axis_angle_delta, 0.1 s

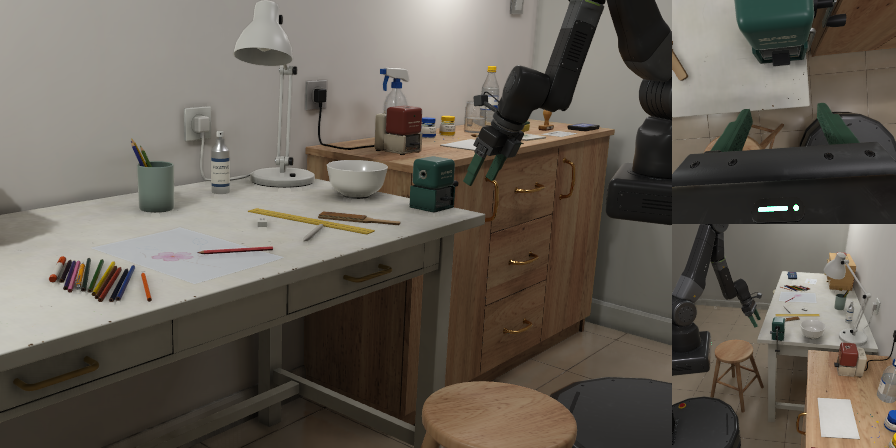R 431 205 843, 39 -12 -91, -31 -95 -1, 80. Camera -15 1974 1185, 40 -88 -25, -91 -42 3

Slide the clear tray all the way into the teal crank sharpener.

position: -0.2 0.1 0.2; rotation: -0.17 0.82 -0.54 0.3
